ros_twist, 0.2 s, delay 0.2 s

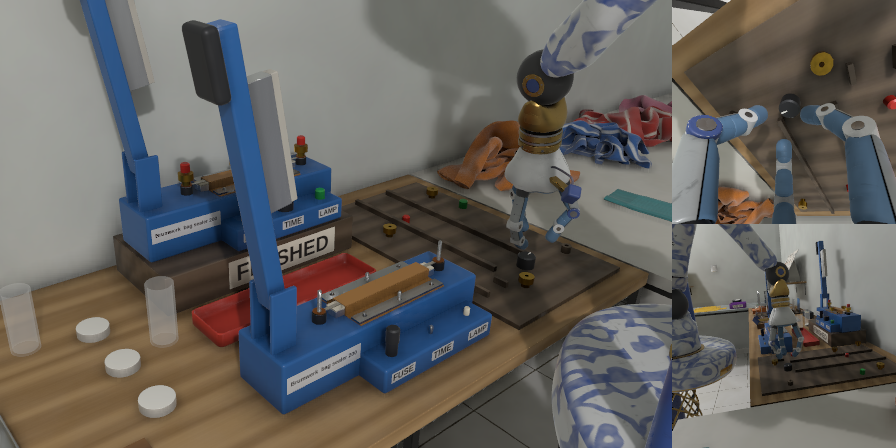R 425 113 69, 10 -12 -99, 33 94 -8, 39, tips 0 -27 146, 24 14 146, -24 14 147. Base. Camera -494 504 528, 90 -8 -43, -8 -100 3

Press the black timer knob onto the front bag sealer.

twist: {linear: {x: 0.000, y: 0.000, z: 0.000}, angular: {x: 0.00, y: 0.00, z: 0.00}}
gripper: {position: 0.039}
thumb: {thumb_x: 0.000, thumb_y: 0.000, thumb_z: 0.000}
index: {index_x: 0.000, index_y: 0.000, index_z: 0.000}
middle: {middle_x: 0.000, middle_y: 0.000, middle_z: 0.000}
cmd_vel: {linear: {x: 0.000, y: 0.000}, angular: {z: 0.00}}
